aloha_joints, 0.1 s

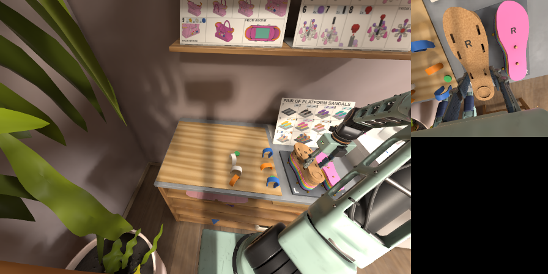R joints 53 38 19 94 -14 50 -29, 438 -334 134, 0 1 -100, 0 -100 -1, 55. Torso joints 377. Base. Camera 0 144 715, 69 8 -72, 12 -99 0
[0.929, 0.667, 0.326, 1.646, -0.244, 0.877, -0.506, 0.40, 0.377, 0.000, 0.000, 0.000]

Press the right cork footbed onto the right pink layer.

[0.989, 0.755, 0.337, 1.490, -0.271, 0.944, -0.574, 0.33, 0.377, 0.000, 0.000, 0.000]
